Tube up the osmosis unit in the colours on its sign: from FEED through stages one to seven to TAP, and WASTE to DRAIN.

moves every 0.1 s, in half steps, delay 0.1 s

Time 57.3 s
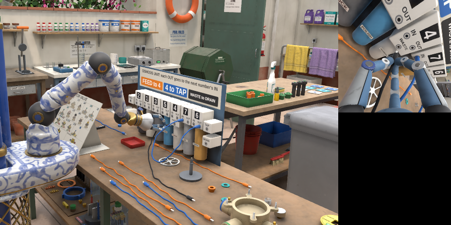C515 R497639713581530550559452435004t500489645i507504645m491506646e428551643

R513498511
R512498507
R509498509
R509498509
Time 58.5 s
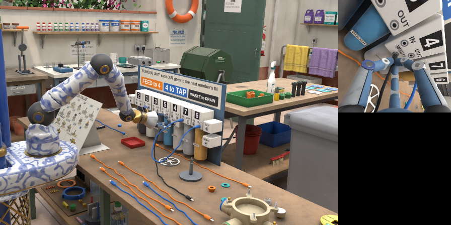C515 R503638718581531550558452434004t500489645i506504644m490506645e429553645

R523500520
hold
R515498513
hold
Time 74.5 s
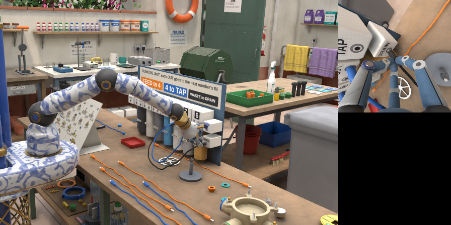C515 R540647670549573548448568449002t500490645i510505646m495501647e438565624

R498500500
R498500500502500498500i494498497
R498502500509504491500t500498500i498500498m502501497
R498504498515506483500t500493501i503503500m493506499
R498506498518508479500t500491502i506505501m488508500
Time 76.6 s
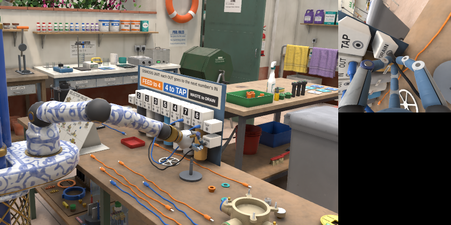C515 R541649669571543556466590473010t500484647i510506648m490506647e435590590

Rm505497500
R504496504t500502499i497498498m502499499
R506496504t500509496i486492493m511493493
R507496509t500517491i477486485m520488485
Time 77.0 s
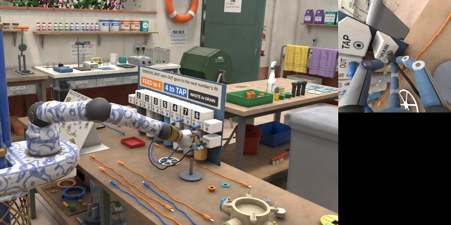C515 R541649669571544556465590473008t500486646i510506647m491505647e436589591

R509498513t500521488i471483478m526485478
R513498517t500519489m526485479
R515500519i472483479
R516500521
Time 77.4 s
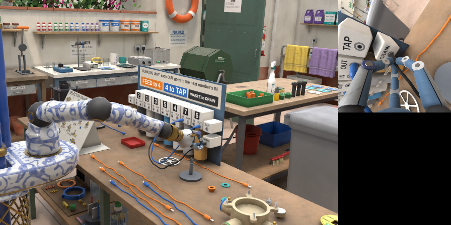C515 R542648670571544556465590473006t500489645i509507646m491506647e436589592

R518500523
R522500526
R518502525t500511494i476484483m523486483
R520502530t500506497i481486488m518488488
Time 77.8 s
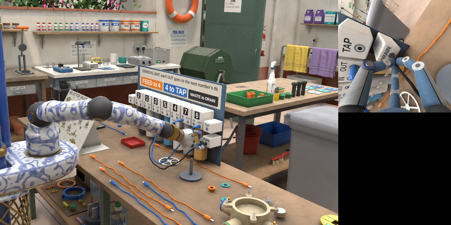C515 R543648671571544555465590473005t500493643i509508647m491507647e437588594

R524502534t500502499i486489492m513490492
Rt500498502i491491496m508493496
hold
Rt500499501i489488494m509490495
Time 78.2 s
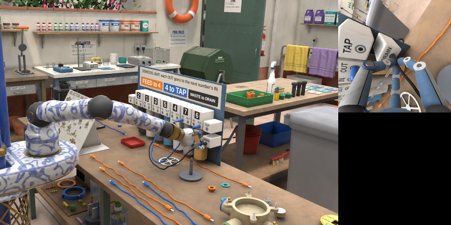C515 R544648672571544555465590473010t500491644i512512649m491509647e438588596

Rt500502499i485486491m510490494
Rt500504499i483485490m509494495
Ri482484489m509494494
Rt500505498i481483488m510493493
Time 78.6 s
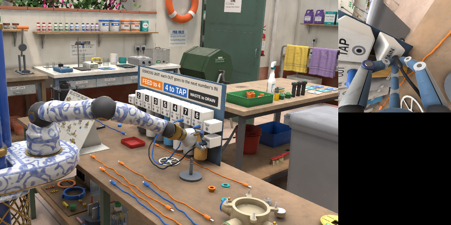C515 R545649675571544556465590473007t500491644i512513649m494504645e439589597

Ri480483487m511493492
Rt500506497i479482487m512493492
Rt500507497i479481486m513492492
Rt500508496i478481485m514492491
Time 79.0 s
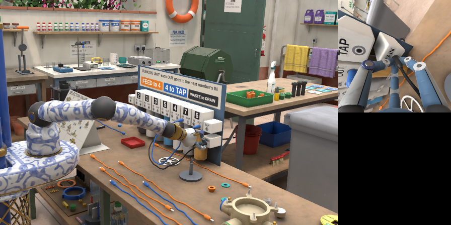C515 R545649675571544556466590473006t500491644i512513649m494504645e439589597

Rt500509496i477480484m515491490
Rt500510495i476480483m516491489
Ri475479482m517490488
R502498500t500506497i484487491m511494494
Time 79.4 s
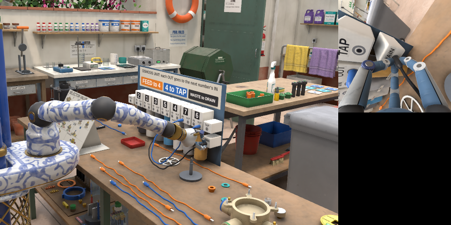C515 R545649675571544556466590473006t500491644i512513649m494503645e439589597

R499498492t500501500i497498499m502499499
R497498488t500499500i501500500m499501500
R497498490t500499500i501501500
R495498490t500499499i502500499m499501499
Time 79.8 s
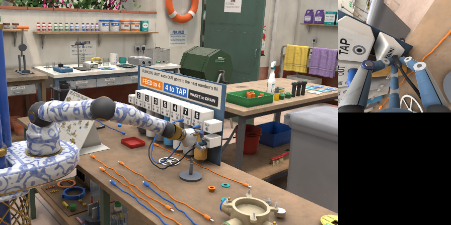C515 R545648674571543556466590473011t500488645i513514650m491504646e438589596

R489500489t500498499i502501499m499501499
R485500485t500497499i503501499m500502498
R487498485i502501500
R491494485t500499500
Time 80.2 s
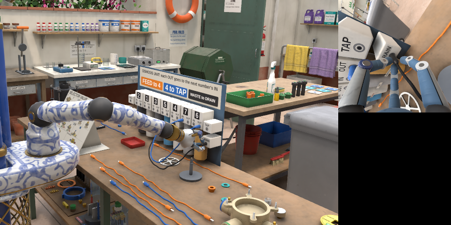C515 R542648671571543556466590473016t500486644i516515649m490506645e436589593

R495486484t500501501i501500500m498501500
R500474478t500500502i501497499m496502501
R506464466t500499502i500495498m497501501
R513458459t500498501i499495498
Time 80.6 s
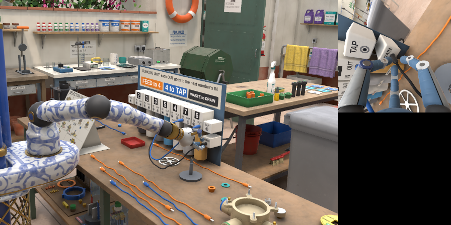C515 R542644666571543556466590473018t500485646i516512648m486508646e434584591

R513458461t500498501
R509454465500500502500i499498499
R499444464498500502500
R484436469
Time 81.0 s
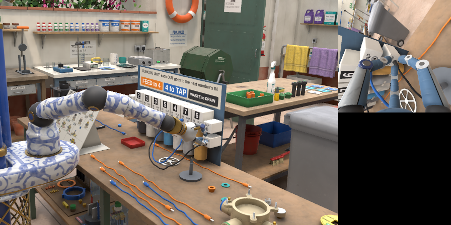C515 R544634658570544556465590473018t500483646i515509647m485508646e431574592

R463438479500500500500
R453446490
R456460499
R468476504502498498500
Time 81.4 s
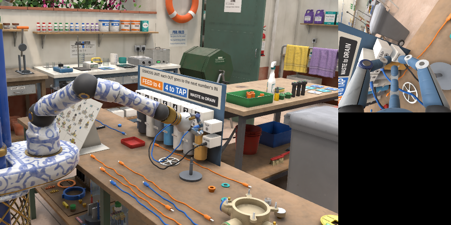C515 R535622655571544555465590473018t500483646i515509647m485508646e422564589

R484490503
R496498500500500500500
hold
hold
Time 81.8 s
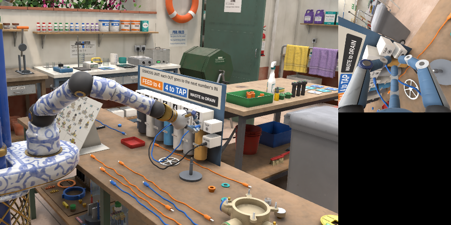C515 R533621655571544556466590473018t500483646i515509647m485508646e420563588

hold
B500502500
B500508500
B500516500
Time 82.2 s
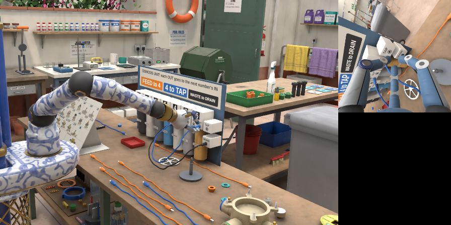C515 R533621656571544556466590473018t500483646i515509647m485508646e420563589

B500525500
B500533500
B500540500
B501546500
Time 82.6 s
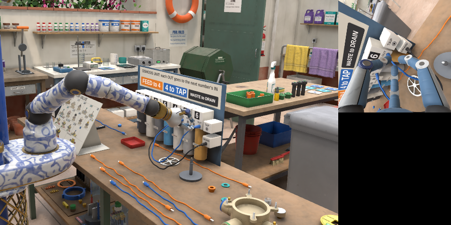C515 R525621666571544556466590473018t500483646i515509647m485508646e412563599

B501551500
B501556499
B500559500
B500560500
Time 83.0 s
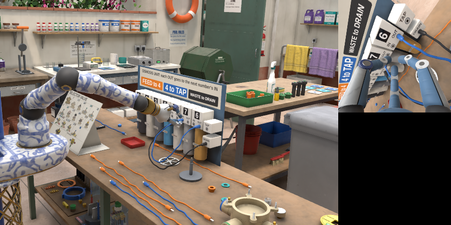C515 R510621684571543556466590473018t500483646i515509647m485508646e397563617

B500560500
B501559500
B501557500
B501554500
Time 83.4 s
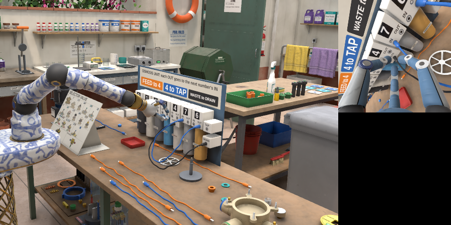C515 R495621704571544556466590473018t500483646i515509647m485508646e382563637

B500549500
B500543500
B500536500
B500529500
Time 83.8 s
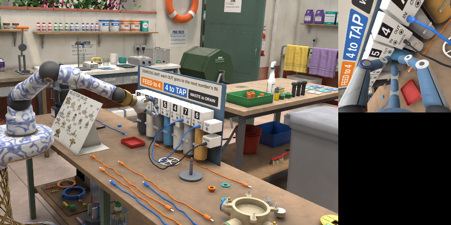C515 R483621719571543556466590473018t500483646i515509647m485508646e370563652

B500521500
B500512500
hold
hold
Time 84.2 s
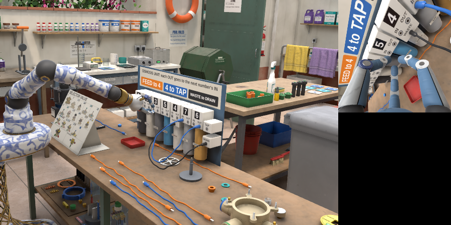C515 R479621724571544556466590473018t500483646i515509647m485508646e366563657

hold
hold
R493492516500502502500
R486486531498504504500
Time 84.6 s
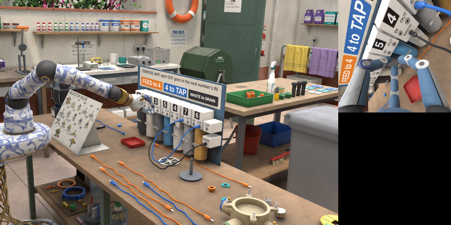C515 R479621724571544555465590474018t500483646i515509647m485508646e366562657

R476482554496510506500
R467482572493516508500
R455484589491524511500
R449488598491530513500
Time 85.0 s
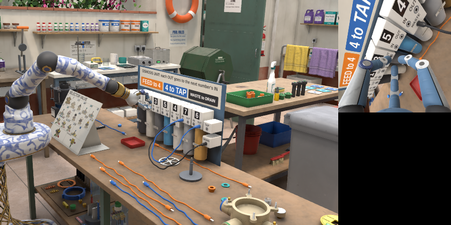C515 R472617738574550545457587474018t500483646i515509647m485508646e364550670

R445492598493532514500
R445498592493534514500
R445504588495538516500
R441512588495540516500
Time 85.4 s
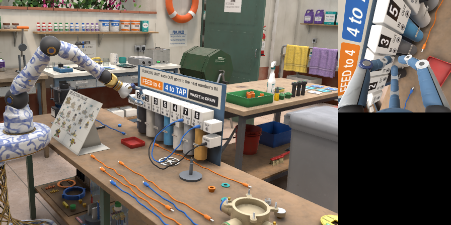C515 R461617758577559524443581483018t500483646i515509646m485508646e359538698

R440524586495542514500
R440534584497542514500
R440546584499544512500
R440554582499544510500
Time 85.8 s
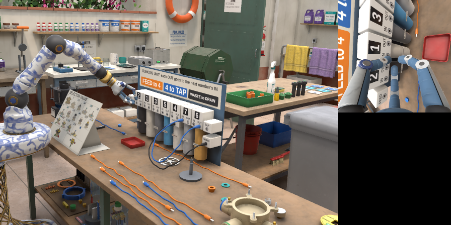C515 R448624774575567500433575501018t500483646i515509646m485508646e363542715

R442562578500544506500e541564595
R444570574500544504500
R449580570500544500500
R451586567498542498500
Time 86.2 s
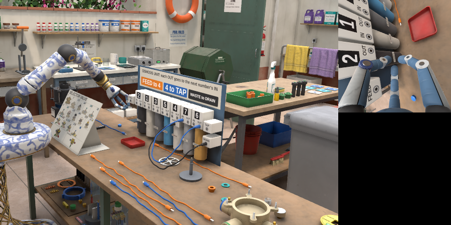C515 R436639790568569476435572523018t500483646i515509646m485508646e370557736

R455592561498538498500
R462594555498534498500
R473590544498528498500
R482580533500520498500
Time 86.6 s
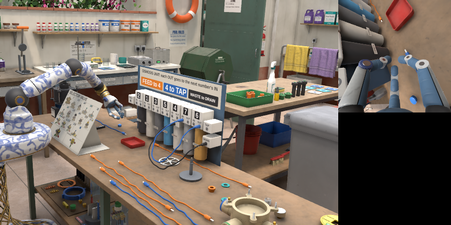C515 R428658801561567458444574537018t500483646i515509646m485508646e370579757

R493564518500512498500
R500546506
R502524500
hold
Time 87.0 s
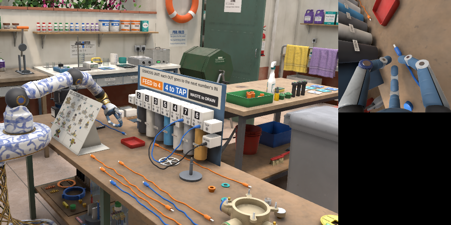C515 R427669803559567455447574540018t500483646i515509646m485508646e369589762

hold
hold
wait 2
R500500500
Re489494509
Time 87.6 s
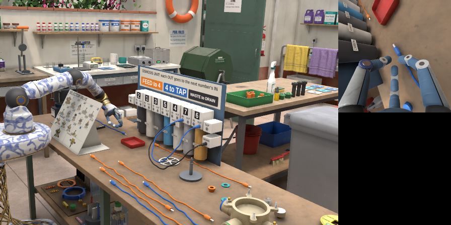C515 R427669803559567455447574540018t500483646i515509646m485508646e369588762

Re479488518
Re477486516
hold
hold
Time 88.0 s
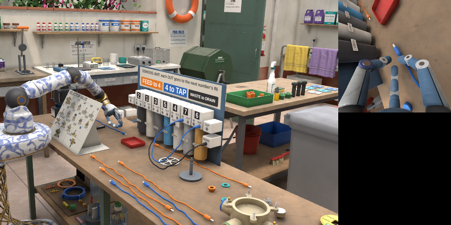C515 R427669803559567455447574540018t500483646i515509646m485508646e365586765

hold
R504510494502502500500
R511522489
R515530485502502502500
R515532485502502502500
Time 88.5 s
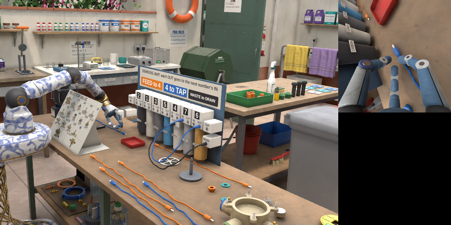C515 R428672801559567455447574541018t500483646i515509646m485508646e367588764

R511528487
R507522492
R504516496
R504514496t500502500i498499500m502499500
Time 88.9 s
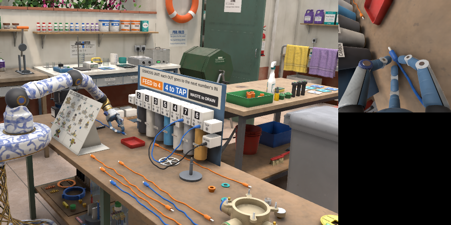C515 R430677799558568455447573542018t500483646i515509646m485508646e368591764

R502512498t500505500i496498500m504498500
R502512498
Rt500505500i496500501m504500501
Rt500499500i496501501m504500501
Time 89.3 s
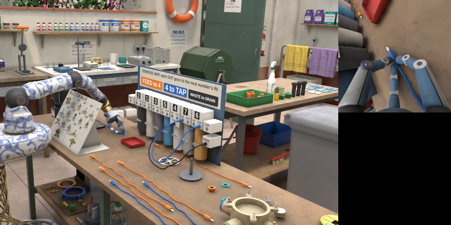C515 R430679799558568455447573542009t500486647i512504646m489504646e368592764

R500502498i496501501m504500501
R500496498t500500499i500503500m505500500
R502490498m506499500
R502484498m507498499
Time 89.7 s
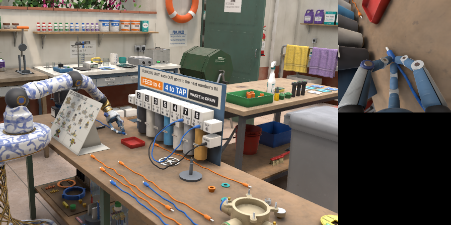C515 R430678799558568455447573542008t500486647i511504647m491504648e368591764

R500468498m507497499
R498450500m507496498
R498430500t500503499i493498497m506496496
R500422500t500507497i488496495m510494493
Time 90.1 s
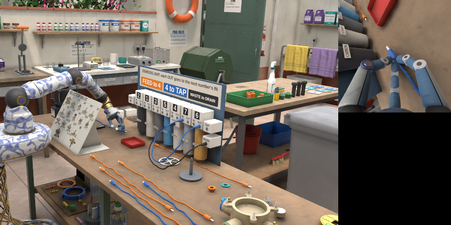C515 R431670799558568455447573542007t500486646i514505647m495504648e368584762

R500430500
R500446498t500504498i490498496m508495494
R500470500t500502500i492499497m508496496
hold
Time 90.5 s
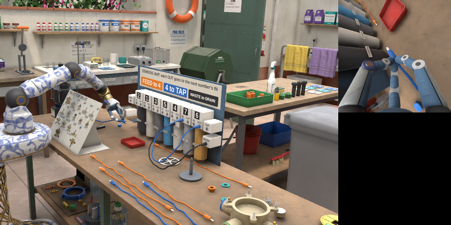C515 R431657799558568455447573542003t500490645i512503646m495502647e366577760

Rt500502499m508496495
Rt500503499i491498497m509496495
R500496500i490498496
R498478506m510495495
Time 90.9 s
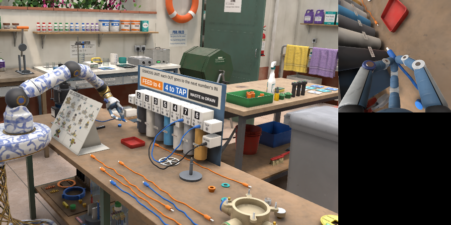C515 R430657799558568455447573542002t500490646i511503647m495502648e366577760

R495458514t500504498
R495440520m510495494
R494428524
R496408526
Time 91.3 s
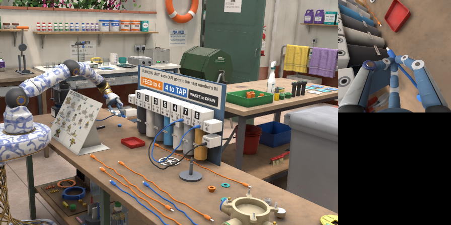C515 R430647802558568455446573542002t500490646i512503647m495502648e364574760

R496390524
R501376518500498500500
R505370510
R514374495500498500500
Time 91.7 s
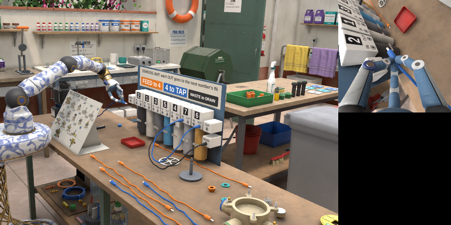C515 R429623807558569456446573542002t500490645i511503647m495502648e360569761

R524380478
R531392458498498498500
R538406441498496498500
R548424421498494498500
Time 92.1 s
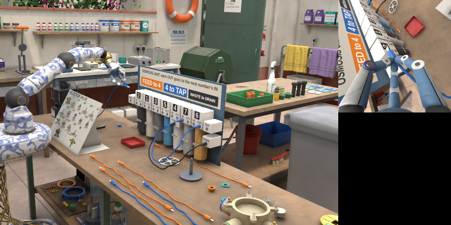C515 R435599801559568457445573541002t500490645i511503647m495502648e359562755

R553440404498494498500
R556456392498494498500
R555470386500494500500
R553484382500492500500
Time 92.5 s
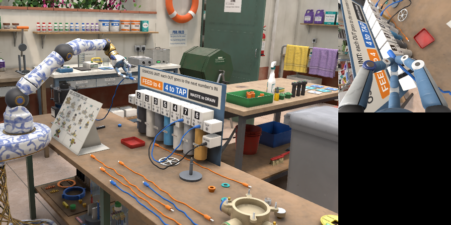C515 R446587780561567459444574538002t500490645i511503647m495502648e361548737

R549492377500490500500
R543500375500488500500
R537508372500484500500
R529516374500480500500
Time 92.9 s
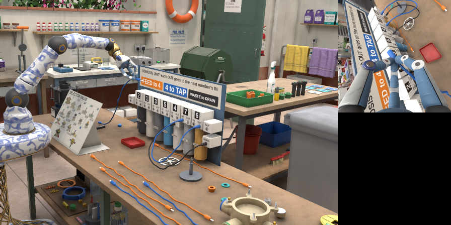C515 R457587755565567464441574533002t500491645i511503647m495502648e356538719

R519520373500478500500
R507526376500474500500
R499532382500468500500
R490538391500464502500
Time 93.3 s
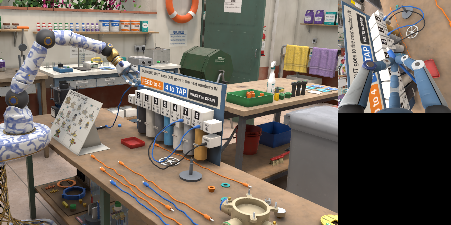C515 R460592728570567476437574522002t500491645i511503647m495502648e345530704

R485544399500462502500
R486544415502462502500
R491542429502462502500
R499542438500462502500
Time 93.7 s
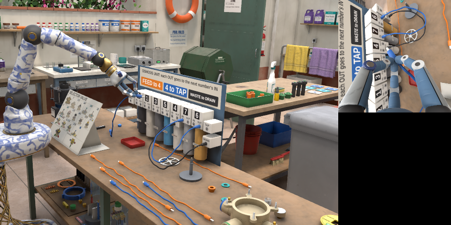C515 R458601709573568496432574504002t500491645i511503647m495502648e338528695

R508544440498462502500e519530377
R522546443500456500500e533562330
R536544445502452498500e542602309
R553542456502452498500
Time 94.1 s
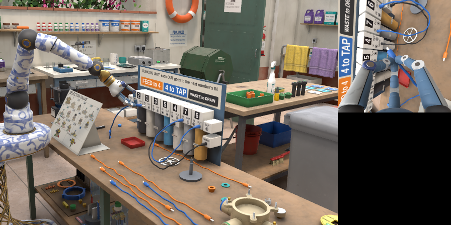C515 R460610698571568517434573484002t500491645i511503647m495502648e344540664

R568542471500452498500
R583544494502456496500
R591542515504462494500
R594540535505468492500
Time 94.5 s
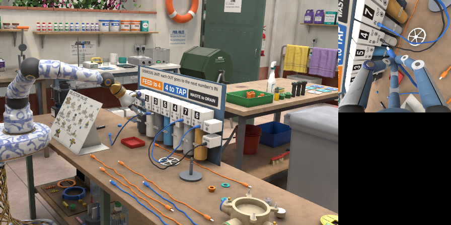C515 R475619694563567541444575464002t500491645i511503647m495502648e361571645

R591536547505476492500
R577532550502484494500
R561528547502492496500
R545522537500496496500
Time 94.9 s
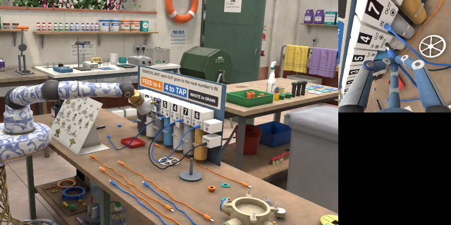C515 R492626703557563553453578458002t500491645i511503647m495502648e378589654

R532516528
R517508517
hold
hold
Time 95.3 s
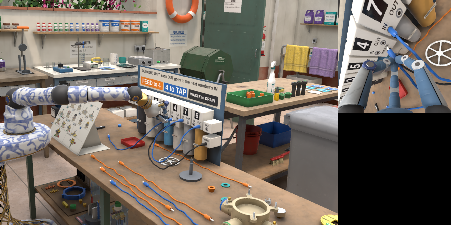C515 R498629708557562553454578458002t500491645i511503647m495502648e382591659

hold
hold
R508498507500498500500
R515496513
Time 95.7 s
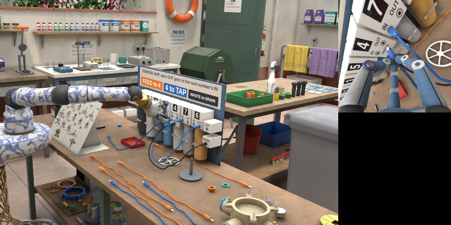C515 R499629708557562553455578458002t500491645i511503647m495502648e382592660

R517496515
R515496513
R511498511
R511500509
